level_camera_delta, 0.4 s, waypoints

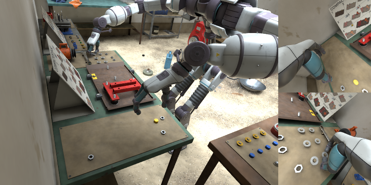R -295 599 1332, 0 100 0, -43 0 -90, 11, tips 24 35 134, 26 78 135, 8 54 87. L 100 433 538, 0 100 0, 93 0 36, 97, tips 22 0 153, 33 -117 155, 9 -116 155. Base. Camera 608, 7 57 82, 99 -12 0

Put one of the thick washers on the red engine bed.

R500489500500500500497t500501500i500497499m500501499 L500500500t500500500i500500500m500500500 B500500500
